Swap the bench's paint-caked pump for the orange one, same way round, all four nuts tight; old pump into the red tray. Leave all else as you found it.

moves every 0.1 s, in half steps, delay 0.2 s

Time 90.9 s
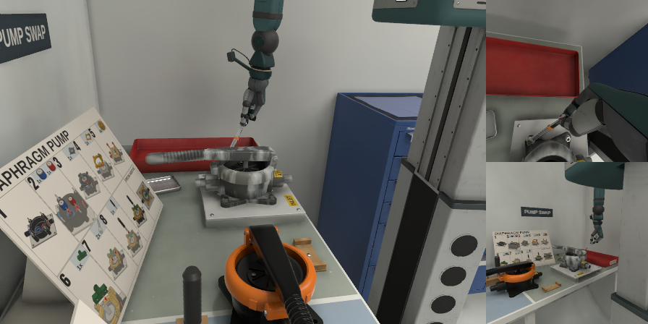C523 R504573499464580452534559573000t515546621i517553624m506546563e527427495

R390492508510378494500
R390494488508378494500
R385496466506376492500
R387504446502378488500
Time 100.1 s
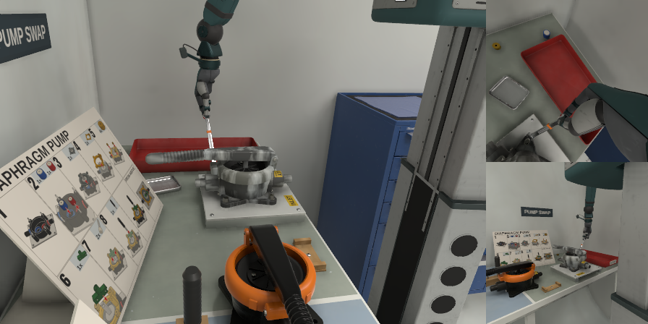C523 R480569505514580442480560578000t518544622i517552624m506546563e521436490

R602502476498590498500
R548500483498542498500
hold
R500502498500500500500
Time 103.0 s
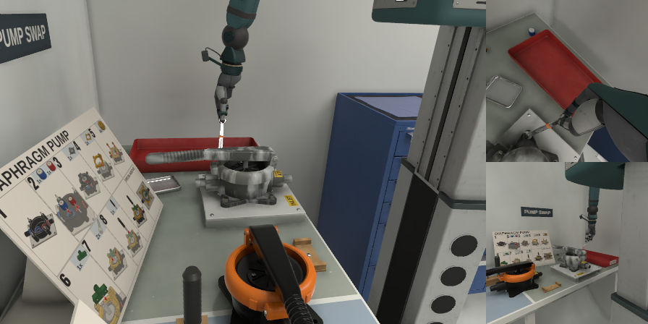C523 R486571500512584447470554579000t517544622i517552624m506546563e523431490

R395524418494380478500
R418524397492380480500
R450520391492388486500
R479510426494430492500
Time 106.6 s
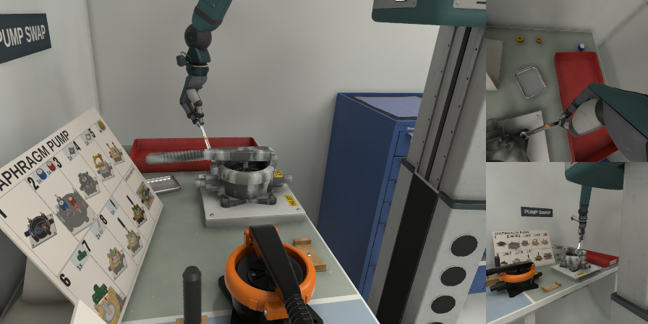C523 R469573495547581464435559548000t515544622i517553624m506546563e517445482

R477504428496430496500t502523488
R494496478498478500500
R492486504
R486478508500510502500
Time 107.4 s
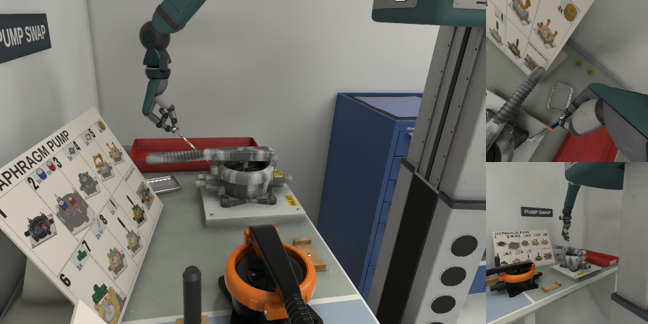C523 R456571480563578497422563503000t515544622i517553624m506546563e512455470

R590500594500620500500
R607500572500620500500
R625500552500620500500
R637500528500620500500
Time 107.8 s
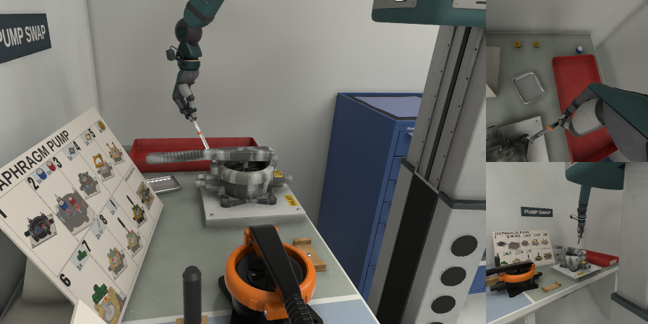C523 R466570498543580458443560556000t515544622i517553624m506546563e518443486

R642502502498620500500
R632502476498612500500t503523488
R582500473498572498500
R530500485498528498500
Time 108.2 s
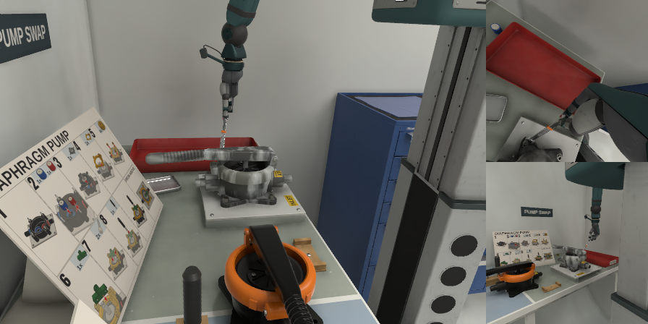C523 R494570507488580441514560579000t514545622i517553624m506546563e527429496

hold
R500502500
R502500496500500500500
R510504480506502510500
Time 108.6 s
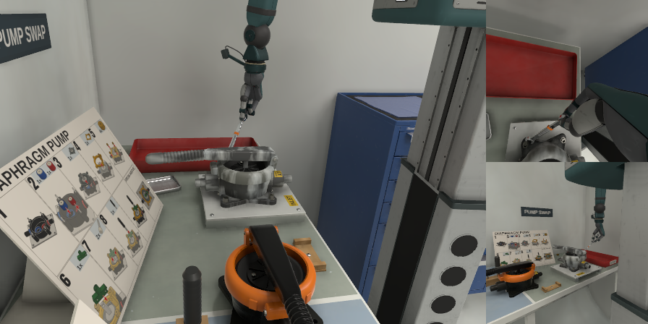C523 R503570504471580448539560570000t515544622i517553624m506546563e529425497

R513510466510504516500
R511516466508504514500
R496516482504494506500
R456508509504452498500
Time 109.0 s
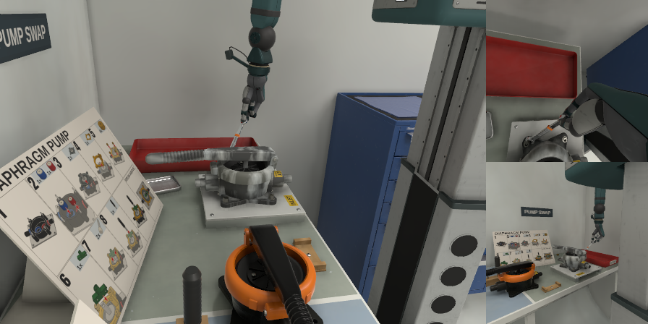C523 R505571502467580450537560571000t515544622i517553624m506546563e528425495

R412498524506406494500
R388492520508382492500t504523488
R382496500506378490500
R382500480504378490500
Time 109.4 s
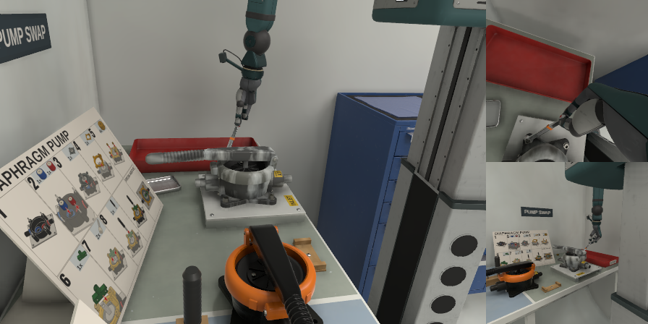C523 R500573500475581447519558579000t515545622i517553624m506546563e526429494

R383506456502378488500
R387512434498378486500
R398516412496378486500
R424516389496378488500
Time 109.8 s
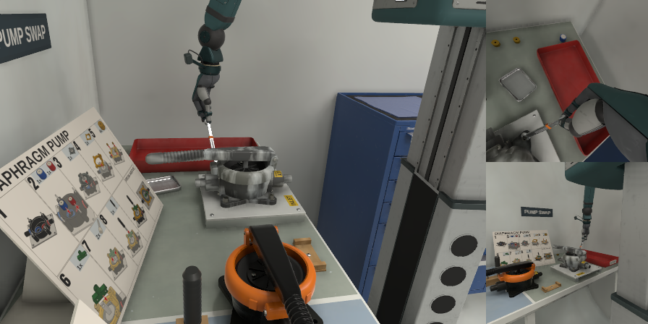C523 R475573499534582455448557563000t515544622i517553624m506546563e519439486

R452512385496386492500
R479504428496430496500
R492498478498478498500
R490488504
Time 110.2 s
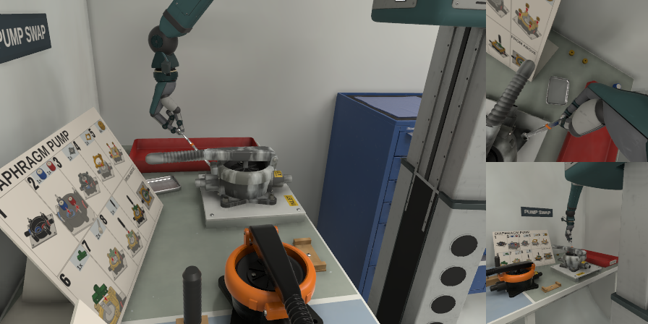C523 R459575480564577497423564502000t515544622i517553624m506546563e512457470

R486478510500510502500
R497476544502548506500
R524478588504592510500t505524488
R550484613504616508500
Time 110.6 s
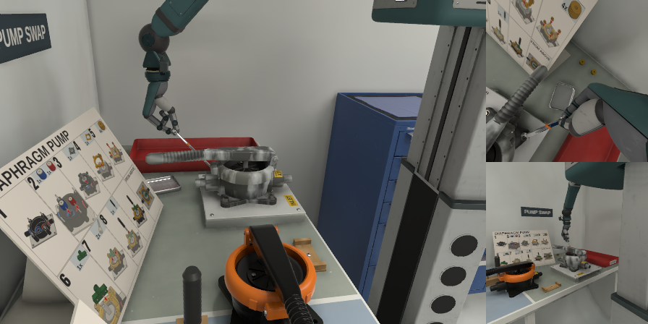C523 R456573478564577502423564496000t515544622i517552624m506546563e512458468

R572494611500620504500
R590500594500620500500
R607500574500620500500
R625498552500620500500
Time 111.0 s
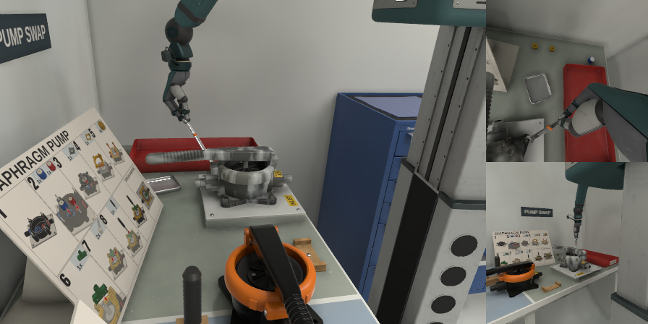C523 R464570496546580461439560551000t515544622i517552624m506546563e516446482

R637502532498620500500
R642502502498620500500
R630502474498612498500
R582500473498572498500
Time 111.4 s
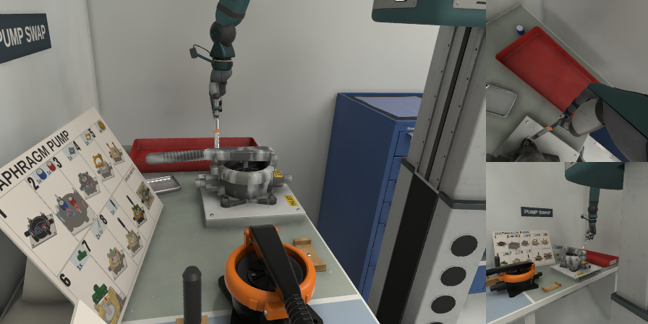C523 R483570507506580440491560580000t515544622i517552624m506546563e525432494

R532498483500528498500
hold
hold
R508508482506498508500
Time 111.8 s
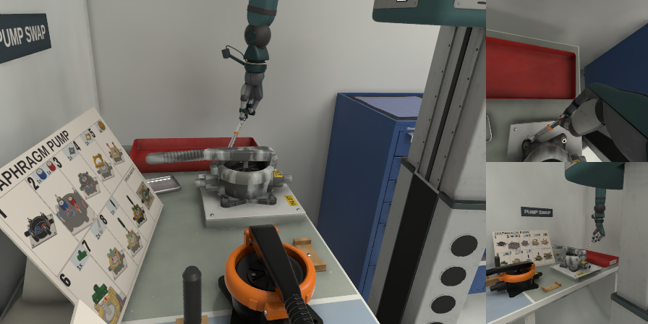C523 R504570504469580449541560569000t515544622i517552624m506546563e529425497

R515514466510496516500
R513518466508496514500
R496516482504490506500
R456508509504452498500
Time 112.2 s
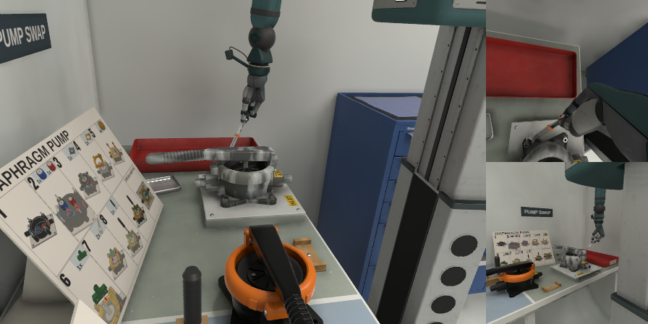C523 R505571502466580450538560570000t515544622i517552624m506546563e528425496

R414498524506408494500
R388496522506382492500
R382496500506378490500
R378500478504376490500
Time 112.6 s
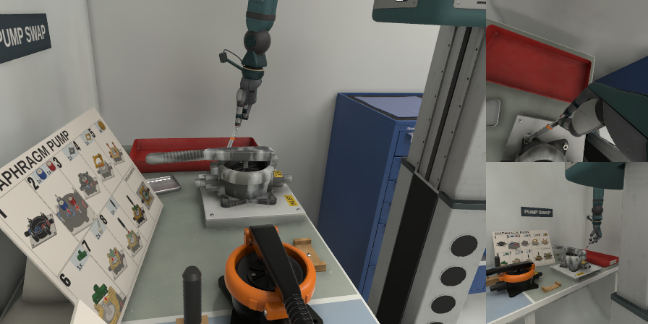C523 R498573501482581445510557581000t515544622i517552624m506546563e526429494

R379506454502376488500
R387514434498378486500
R400516412496378486500
R424516387496376488500
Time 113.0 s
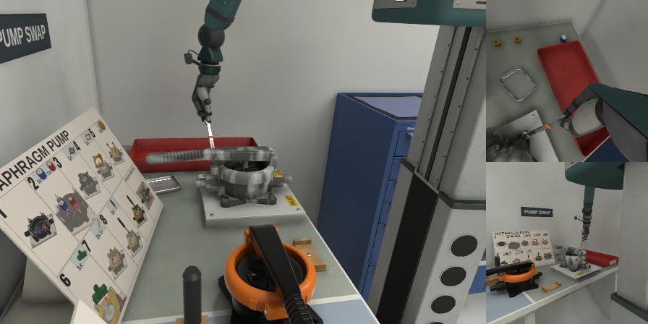C523 R478572500529583452453556568000t515544622i517552624m506546563e519439486

R454512383496386492500
R481508424496430494500
R496502476498478496500
R494490502t506524488
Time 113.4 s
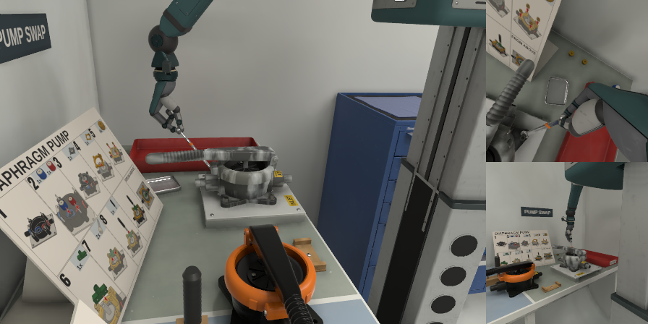C523 R458575480563578498422563501000t515544622i517552624m506546563e512456470

R488480512500512500500
R499474546502550506500
R526476588504592510500
R550484611504614508500
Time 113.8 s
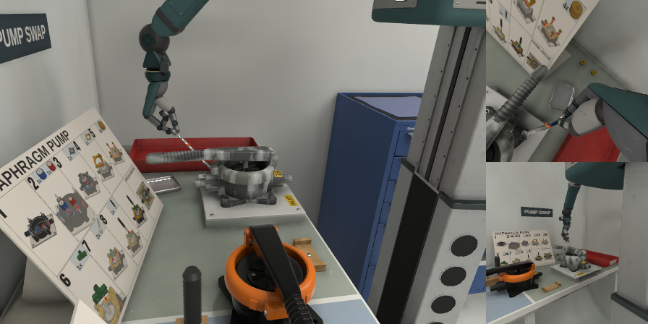C523 R456573478564577503423564495000t517544622i517552624m506546563e512458468

R572496611500620502500
R590500594500620500500
R607500574500620500500
R625500552500620500500
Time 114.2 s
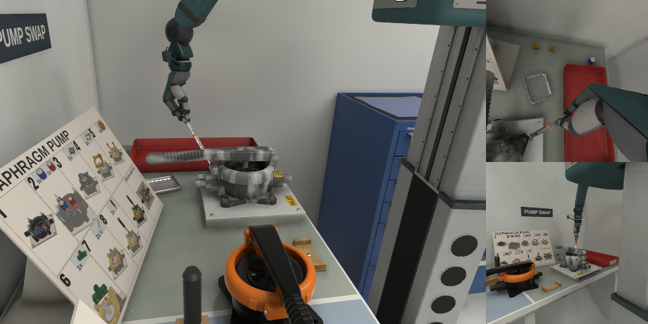C523 R463570494550580467433560543000t517544622i517552624m506546563e516446482

R637500528500620500500
R642500498500620500500
R630502474498612498500
R584500473498572498500
